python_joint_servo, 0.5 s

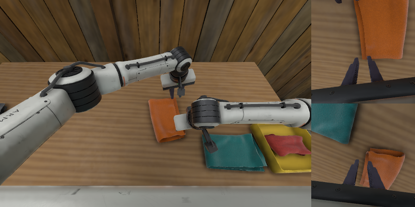R joints 64 38 -93 125 43 -90 79, 397 -135 837, 35 -7 -94, -14 98 -12, 28. L joints 73 -9 -88 51 65 -72 72, 560 -100 835, 22 -9 -97, -16 98 -13, 28. Torso joints 392. Base. Head 0 55. Camera 142 0 1350, 58 0 -81, 0 -100 0
right.servo_j([1.125, 0.662, -1.618, 2.182, 0.742, -1.575, 1.385])
right.gripper.move(0.028)
left.servo_j([1.271, -0.156, -1.531, 0.891, 1.130, -1.264, 1.265])
left.gripper.move(0.028)
torso.move(0.392)
base.move(0.000, 0.000, 0.000)
head.move(0.001, 0.952)

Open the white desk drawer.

right.servo_j([1.133, 0.658, -1.609, 2.188, 0.755, -1.588, 1.386])
left.servo_j([1.294, -0.153, -1.558, 0.897, 1.166, -1.259, 1.272])
